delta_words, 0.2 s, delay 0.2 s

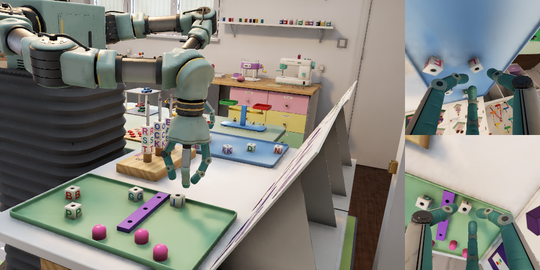R -17 323 758, 0 100 0, 84 0 -55, 33, tips 0 -39 147, 15 8 147, -15 9 146. L 28 327 1240, 49 87 10, -20 0 98, 33, tips 0 39 147, 14 -9 146, -15 -8 146. Base. Camera 395, 2 28 96, 100 -5 0

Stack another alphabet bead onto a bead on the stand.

R close 1t500500500i499501501m500500500 L right 3 down 13t500500500i500500501m499500501 B500500500
